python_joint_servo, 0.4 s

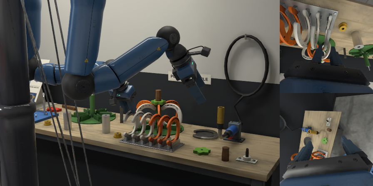R joints 14 -17 136 0 -85 -143, 418 -301 270, 55 -14 -83, -68 -66 -34, 94. L joints -38 -12 108 -29 -78 59, 417 88 134, 52 20 -83, -34 94 1, 28. Torso joints 845. Base. Camera -567 -1189 544, 62 76 -21, 77 -63 -1
right.servo_j([0.246, -0.300, 2.382, -0.004, -1.482, -2.499])
right.gripper.move(0.094)
left.servo_j([-0.661, -0.212, 1.876, -0.508, -1.356, 1.037])
left.gripper.move(0.028)
torso.move(0.845)
base.move(0.000, 0.000, 0.000)

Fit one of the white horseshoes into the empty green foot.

right.servo_j([0.246, -0.301, 2.383, -0.003, -1.482, -2.499])
left.servo_j([-0.611, -0.164, 1.725, -0.511, -1.243, 1.035])
